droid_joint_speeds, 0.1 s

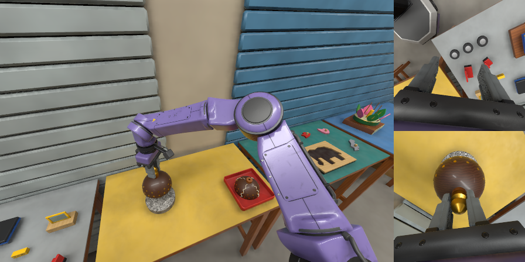R joints 125 15 48 81 107 82 157, 554 -83 1005, 0 0 -100, -71 70 0, 27. L joints 145 101 58 136 -20 -146 54, 321 360 1055, 0 0 -100, 71 71 0, 70. Torso joints 750. Base. Head -29 36. Camera 127 -42 1483, 71 -39 -58, -48 -88 0

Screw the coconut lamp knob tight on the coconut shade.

[0.00, 0.00, 0.00, -0.01, 0.00, 0.00, 0.01, 0.57, 0.00, 0.00, 0.00, 0.00, 0.00, 0.00, 0.00, 0.25, 0.000, 0.000, 0.000, 0.00, 0.00, 0.00]
